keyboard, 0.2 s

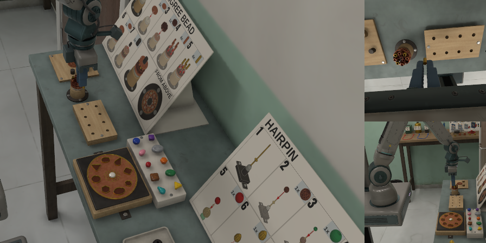R -138 883 1009, 0 100 0, 42 0 -91, 6. Base. Camera 984, 10 70 71, 99 -15 0

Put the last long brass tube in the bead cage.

> a18 f3 w23
